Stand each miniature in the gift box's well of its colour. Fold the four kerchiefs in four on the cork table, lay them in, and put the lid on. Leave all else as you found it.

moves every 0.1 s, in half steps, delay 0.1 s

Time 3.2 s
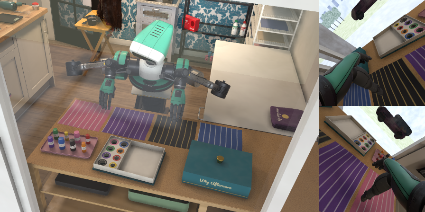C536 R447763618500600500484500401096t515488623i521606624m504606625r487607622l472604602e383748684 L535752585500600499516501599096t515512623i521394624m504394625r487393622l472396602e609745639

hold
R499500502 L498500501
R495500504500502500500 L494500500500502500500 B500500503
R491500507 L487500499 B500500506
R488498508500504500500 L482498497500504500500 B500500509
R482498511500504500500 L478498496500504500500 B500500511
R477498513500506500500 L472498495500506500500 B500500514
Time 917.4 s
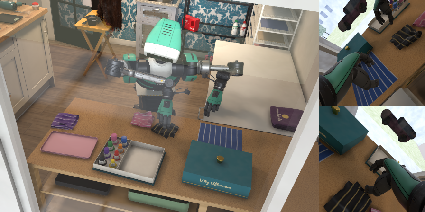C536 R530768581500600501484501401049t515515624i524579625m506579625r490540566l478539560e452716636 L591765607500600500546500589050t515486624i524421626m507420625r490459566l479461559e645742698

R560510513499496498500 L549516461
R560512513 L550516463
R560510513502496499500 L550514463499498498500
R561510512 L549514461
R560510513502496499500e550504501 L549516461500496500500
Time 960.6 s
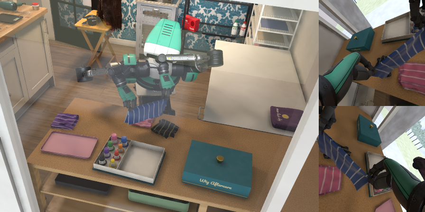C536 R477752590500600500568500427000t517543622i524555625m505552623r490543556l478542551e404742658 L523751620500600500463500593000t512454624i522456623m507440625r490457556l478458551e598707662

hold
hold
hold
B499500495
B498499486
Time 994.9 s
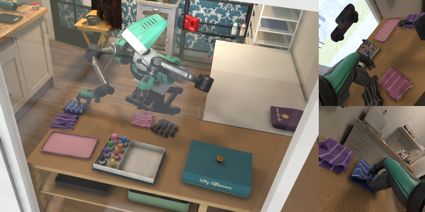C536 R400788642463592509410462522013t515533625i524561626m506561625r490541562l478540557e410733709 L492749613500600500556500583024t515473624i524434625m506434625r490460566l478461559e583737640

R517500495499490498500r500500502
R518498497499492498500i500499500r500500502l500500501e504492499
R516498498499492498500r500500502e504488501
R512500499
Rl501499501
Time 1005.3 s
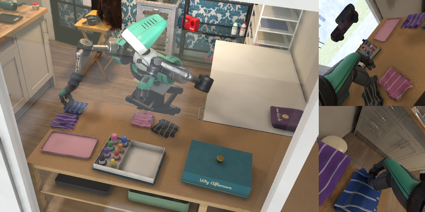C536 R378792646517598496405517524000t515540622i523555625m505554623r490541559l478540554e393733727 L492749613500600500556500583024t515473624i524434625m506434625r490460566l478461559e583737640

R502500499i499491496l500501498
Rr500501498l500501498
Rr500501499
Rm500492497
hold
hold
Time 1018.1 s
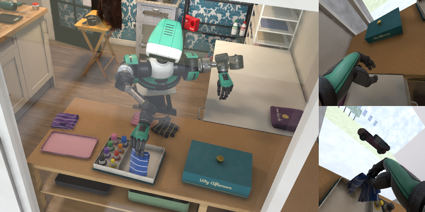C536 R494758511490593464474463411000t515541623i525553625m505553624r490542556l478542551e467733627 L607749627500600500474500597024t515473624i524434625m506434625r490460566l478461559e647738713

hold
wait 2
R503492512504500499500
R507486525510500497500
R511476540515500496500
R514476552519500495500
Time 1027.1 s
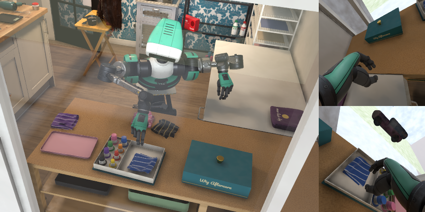C536 R495767548499600494477494403044t515517624i524576626m506576625r490540566l478540559e441724635 L607749627500600500474500597024t515473624i524434625m506434625r490460566l478461559e647738713

R493488595510494499500
R494496597510494499500e449494535
R494506597510494497500e451498534
R495516595510494497500e455504531
R495520595510494499500
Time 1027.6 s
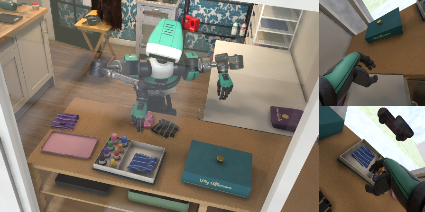C536 R494766572500600501482501402044t515517624i524576626m506577625r490540566l478540559e427723643 L607749627500600500474500597024t515473624i524434625m506434625r490460566l478461559e647738713

R493524595510494499500
R495526593510494499500
R494526591508496500500
R496522584508496500500e468510528
R496520576508496498500e474508526
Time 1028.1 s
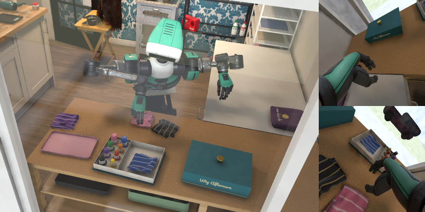C536 R492772595501600507487507401044t515517624i524576626m506577625r490540566l478540559e417727650 L607749627500600500474500597024t515473624i524434625m506434625r490460566l478461559e647737713

R497514557506496498500
R497510540
R498506521502498501500
R500502508
hold
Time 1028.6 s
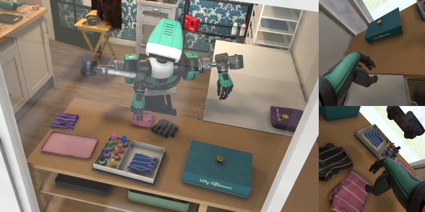C536 R492775606501600510489510401044t515517624i524576626m506577625r490540566l478540559e412729655 L607749627500600500474500597024t515473624i524434625m506434625r490460566l478461559e647738713

hold
hold
R501508502500502500500t500505501i500494500m500495500
R501516502
R502526501498506501500t500505500m500495500
R502530501496508499500t500504499i500497499
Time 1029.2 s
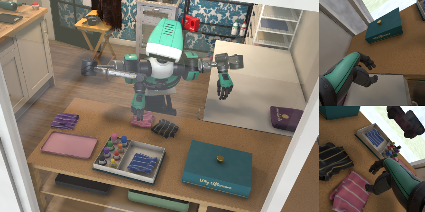C536 R492776606501599510488510401037t515520625i524572626m506573625r490540566l478540559e413729654 L607749627500600500474500597024t515473624i524434625m506434625r490460566l478461559e647738713

R505534503496508499500t501509498i499495499m500496499r500500498l501500499
R503536503496508501500t500501500i500499500m500499500r499500500l501500500
R502536501496506501500t500504499i500498500m500498499r500500499l501500499
R502534501498506501500t499497501i500503501m500501501r500500501l500499501
R502532501i500502500
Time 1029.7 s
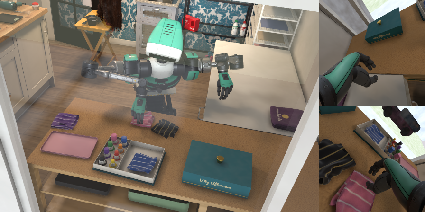C536 R493785606501600507482507402027t515527624i524568625m506569625r490540565l479540559e414731652 L607749627500600500474500597024t515473624i524434625m506434625r490460566l478461559e647738713

R502528501t500497501l500500501
R501522502
R500514500
hold
R500502500
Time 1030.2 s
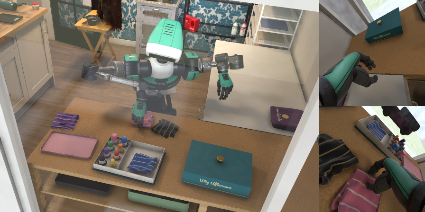C536 R493791606501600507481507402030t515524624i524569625m506570626r490540566l479539560e415732651 L607749627500600500474500597024t515473624i524434625m506434625r490460566l478461559e647738713

hold
hold
R500502500
R500504500
hold
hold
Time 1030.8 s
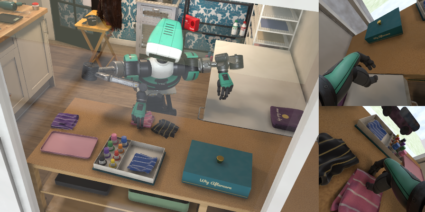C536 R493792606501600506480507402030t515524624i524570625m506570626r490540566l479539560e415733650 L607749627500600500474500597024t515473624i524434625m506434625r490460566l478461559e647738713

hold
hold
Rm500500499
R498500501
hold
hold
Rm500500501
hold
hold
hold
R501502502
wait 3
Rt500506500i500496500m500495500
R499500504
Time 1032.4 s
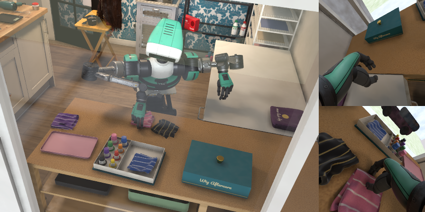C536 R493792606501600506480506402030t515524625i524569625m506570625r490540566l479539560e414733650 L607749627500600500474500597024t515473624i524434625m506434625r490460566l478461559e647738713

R500502506500500500500i500496500m500494500
R502500508t500504500i500496500m500494500
R502500508i500496500
Rt500504499i500498500m500497499
R502500506t501512496i499494498m500494497r500500497l500500498
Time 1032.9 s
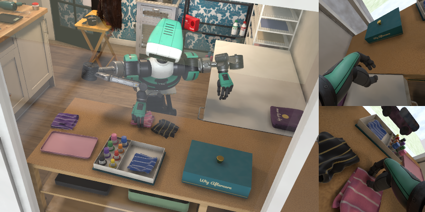C536 R493793607501600506480506402016t515532625i524563625m506562626r490540566l479539560e414733650 L607749627500600500474500597024t515473624i524434625m506434625r490460566l478461559e647738713

Rt501516495i499493498m500492497l501500497
R501500504t501511496m500495498r500500497
Rt500504499i500498500r500500497l501501497
Rt500500501i500499500m500499500r500500497
Rt500498501i500501500m500500501r500500497l500500498
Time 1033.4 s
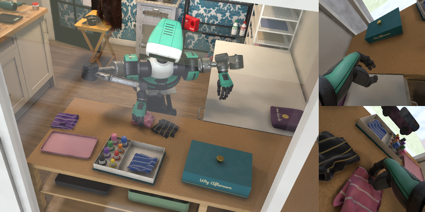C536 R493793608501600506480506402000t516542621i523558624m506557623r490540562l479540556e414733650 L607749627500600500474500597024t515473624i524434625m506434625r490460566l478461559e647738713

Rt500497501r500500497l500500498
Rt499497501i500501501r500501498
Rt499497501m500501500r500502500l500501500
Rt499497501r500501502l500500501
Rm500501501l500500502
Rt500498501r499500502l500499502
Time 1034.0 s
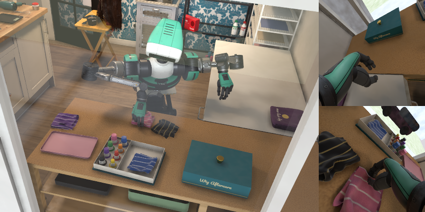C536 R493793608501600506480506402006t515538623i523559625m507558624r491541561l479540555e414733650 L607749627500600500474500597024t515473624i524434625m506434625r490460566l478461559e647738713

Ri500501500r499500502l500499502
Rt500501500i500499500m500499500r500500502
Rt501509497i500496499m499495498r500500501
Rt502517494i499492497m499492496r500500498l501501498
Rt502519492i499490496m499491495
R501498502r500500497l501501498
Rm500492496r500501497l500501498
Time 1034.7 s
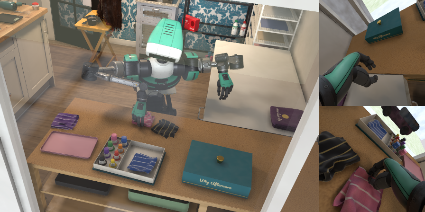C536 R493793608501600506480506402000t516542622i523557624m506556624r490541561l479540555e414733650 L607749627500600500474500597024t515473624i524434625m506434625r490460566l478461559e647738713

R501500502i498492497l500501498
R499500502m500491496r500501497l500501498
Rl500501498
R501500502r500501498
R501500502
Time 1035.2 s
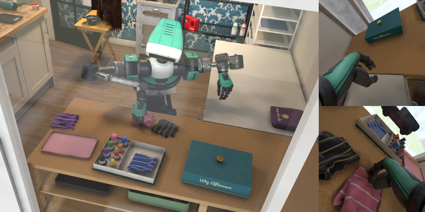C536 R493793608501600506480506402000t516543622i523557624m506556624r490542557l478542552e414733651 L607749627500600500474500597024t515473624i524434625m506434625r490460566l478461559e647738713

hold
hold
R500498500
R500492500502500499500
R499484498504500499500
R498476492506500498500
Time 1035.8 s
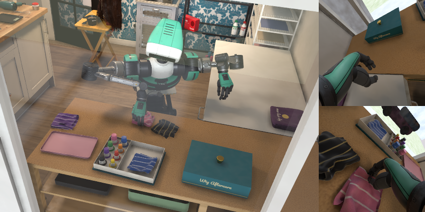C536 R493792608501600507480507402000t516543622i523556624m507556624r490543556l478542551e414733651 L607749627500600500474500597024t515473624i524434625m506434625r490460566l478461559e647738713

R497470488508500498500
R496470487512500497500
R495470483516500498500
R495474483516500498500
R495476483514500498500
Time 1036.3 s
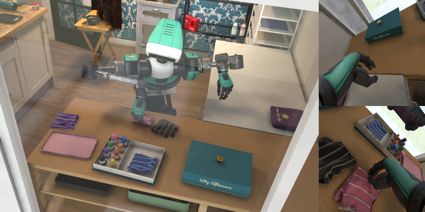C536 R493785606503599517481517403000t516543622i523556624m507556624r490543556l478542551e414732651 L607749627500600500474500597024t515473624i524434625m506434625r490460566l478461559e647738713

R496482487510500497500
R497486490508500498500
hold
hold
hold
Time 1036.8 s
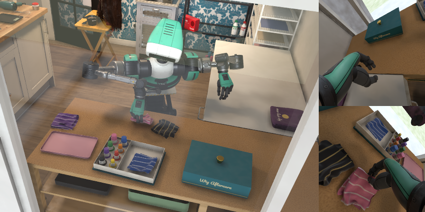C536 R492781603505597524481524405000t516543622i523556624m507556624r490543556l478542551e415731650 L607749627500600500474500597024t515473624i524434625m506434625r490460566l478461559e647738713

hold
R499498490
R498496478502500499500e507492496
R496492464504500499500
R496490455504500499500
R494490450506500500500
R494490450
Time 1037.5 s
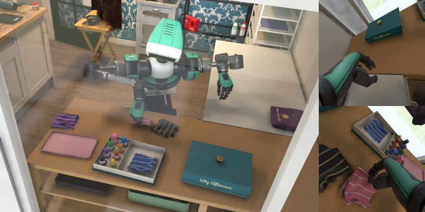C536 R492780597505596526481526405000t516543622i523556624m507556624r490543556l478542551e417730649 L607749627500600500474500597024t515473624i524434625m506434625r490460566l478461559e647737713

R498488449504500499500
R501486452504500499500
R506484453504502499500
R510482454e532486481
R515478456500504500500e534482482
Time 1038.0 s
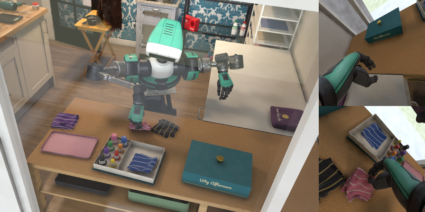C536 R492777585506595531481531407000t516543622i523556624m507556624r490543556l478542551e423729644 L607749627500600500474500597024t515473624i524434625m506434625r490460566l478461559e647738713

R520476461498506501500
R525474462498506501500
R527478463500506500500
R530482465500506500500
R532488466498506499500
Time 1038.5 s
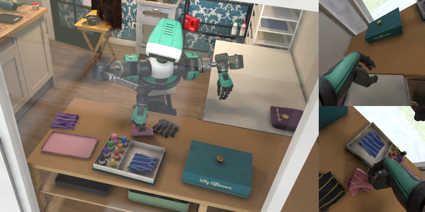C536 R497771575507595531477531408000t516543622i523556624m507556624r490543556l478542551e433725638 L607749627500600500474500597024t515473624i524434625m506434625r490460566l478461559e647738713

R531490471498504499500
R528492475498504501500
R524496481500504500500
R517500487
hold
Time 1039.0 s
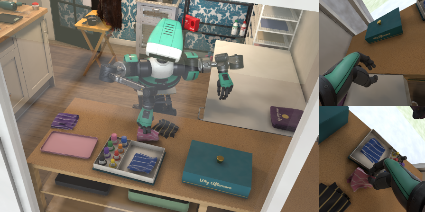C536 R504769568508595530474531409000t516543622i523556624m507556624r490543556l478542551e443724634 L607749627500600500474500597024t515473624i524434625m506434625r490460566l478461559e647738713

R501498498
hold
hold
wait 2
R495500491
R491500482502500499500
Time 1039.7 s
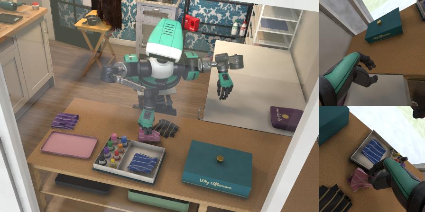C536 R505769567509595530473531409000t516543622i523556624m507556624r490543556l478542551e445725633 L607749627500600500474500597024t515473624i524434625m506434625r490460566l478461559e647738713

R486504471504500499500
R482506464504500499500e519504493
R482510459504500499500
R482512459
R485516461
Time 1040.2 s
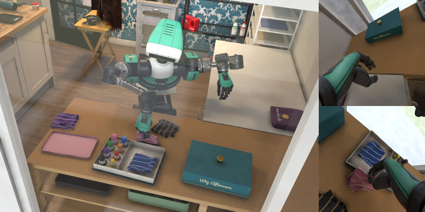C536 R502771559509594533474534410000t516543622i523556624m507556624r490543556l478542551e448726632 L607749627500600500474500597024t515473624i524434625m506434625r490460566l478461559e647738713

R487520462
R489520461
R489522461498502501500
R489518461492500502500
R488518464488500503500
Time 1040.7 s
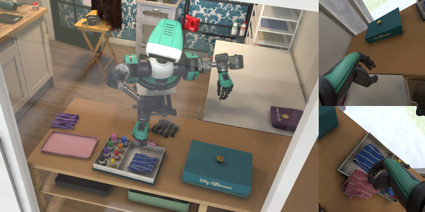C536 R499775549510594533474534410000t516543622i523556624m507556624r490543556l478542551e455731628 L607749627500600500474500597024t515473624i524434625m506434625r490460566l478461559e647738713

R487516462485500504500
R487518462485500504500
R489518461485500504500
R490518463485500504500
R490518463485500504500
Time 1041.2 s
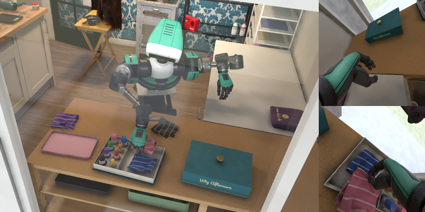C536 R496780539506597523473523407000t516543622i523556624m507556624r490543556l478542551e458734627 L607749627500600500474500597024t515473624i524434625m506434625r490460566l478461559e647738713

R487516462485500504500
R487516462485500504500
R490518463485500504500e514508498
R490516465485500504500
R490512470488502503500
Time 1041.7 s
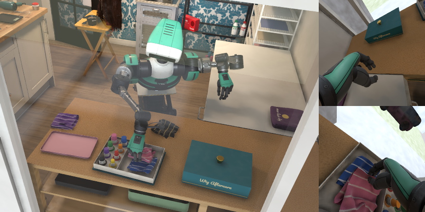C536 R493785529503599510472511404000t516543622i523556624m507556624r490543556l478542551e461738626 L607749627500600500474500597024t515473624i524434625m506434625r490460566l478461559e647738713

R492510477492500502500
R496508485494500502500
R498502492
R499500498
hold
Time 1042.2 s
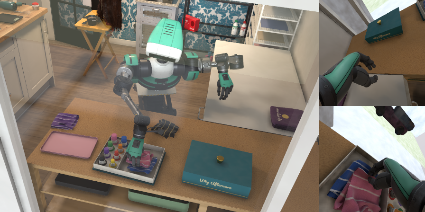C536 R491787524501600504472504404000t516543622i523556624m507556624r490543556l478542551e464740625 L607749627500600500474500597024t515473624i524434625m506434625r490460566l478461559e647738713

hold
hold
R499498498498500501500t501513495i499493498m499493497
R499498496496500501500t500502499i500501500m499500499r500500503l500499501
R499496496494500502500t499489502i500508501m500508501r500498508l501499504
R497496497494500502500t499484502i500511501m500511501r500499506l501498505
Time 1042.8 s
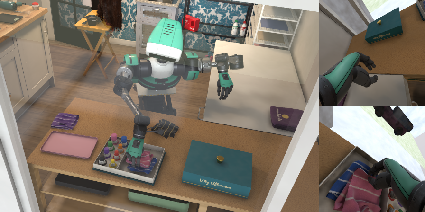C536 R491787523501600502472502404000t516542622i523557624m506556624r490542558l478541552e464740625 L607749627500600500474500597024t515473624i524434625m506434625r490460566l478461559e647738713

R497496497494500502500t499484502m501510501r500499503
R497496497494500502500m500505500r500500502
R499496496494500502500t500497500l500500502
R499496496494500502500r500500502
R499498496494500502500l500500502
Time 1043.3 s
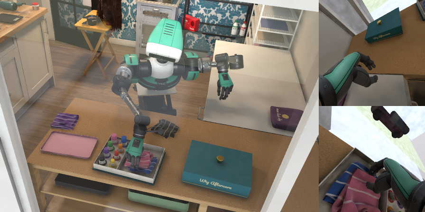C536 R491786522499600497472497404026t515526624i524567625m506568625r490541564l479540557e462739626 L607749627500600500474500597024t515473624i524434625m506434625r490460566l478461559e647738713

R499498498494500502500r500499501
Rr500499501
R500498500498500501500l500499501
hold
hold
R501480504
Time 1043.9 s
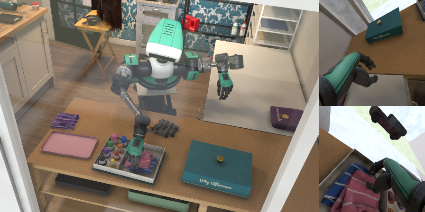C536 R490786521498600494472493404027t515526624i524567626m506568625r490540566l478539559e461738626 L607749627500600500474500597024t515473624i524434625m506434625r490460566l478461559e647738713

R502460506500502500500
R502436514500504500500
R504428522500506500500
R506436538502514499500
R509456547503522497500e483460515
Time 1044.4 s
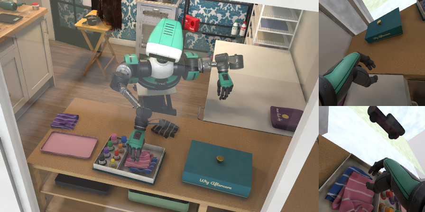C536 R491774524498600493469493405027t515526624i524567626m506568625r490540566l478539559e460734627 L607749627500600500474500597024t515473624i524434625m506434625r490460566l478461559e647738713

R506476536503518497500e491470511
R500490516
hold
hold
hold
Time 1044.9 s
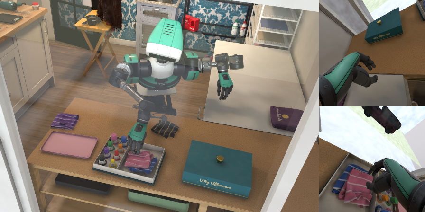C536 R492770530499600495460495409027t515526624i524567626m506568625r490540566l478539559e458728629 L607749627500600500474500597024t515473624i524434625m506434625r490460566l478461559e647738713

R507494533504512499500t500494500i500506500m500506500
R514488565507524496500i500507500m500507500
R517482584507530496500
R515482585507532496500
R515484585509532495500t500499500e490468515
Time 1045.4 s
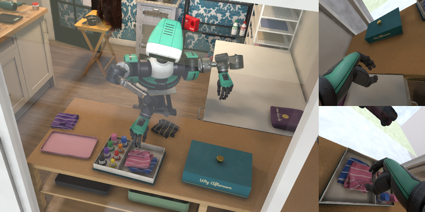C536 R495768543501600499446499416039t515520624i524574626m506574625r490540566l478539559e454724631 L607749627500600500474500597024t515473624i524434625m506434625r490460566l478461559e647738713

R515484583509534495500
R517486584509532495500
R519490582509532495500
R516496572505534496500
R515504562504536499500
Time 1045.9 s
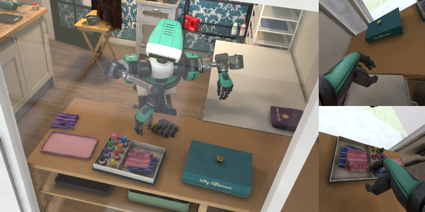C536 R499765563505600504425506434040t515520624i524574626m506575625r490540566l478539559e451718635 L607749627500600500474500597024t515473624i524434625m506434625r490460566l478461559e647738713

R516508556504538499500
R519510553504538499500e519490501
R519512553502538499500
R519512553502538499500
R517514553502538499500
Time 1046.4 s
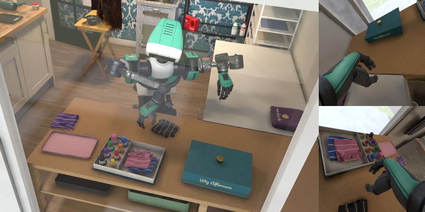C536 R503767577507600502408507462040t515520624i524574626m506575625r490540566l478539559e453716635 L607749627500600500474500597024t515473624i524434625m506434625r490460566l478461559e647737713

R517514553501536498500e515490502
R517514553501536498500e517482508
R517512553502538499500e517484508
R519514553502538499500e521486507
R517512553502538499500e519480509
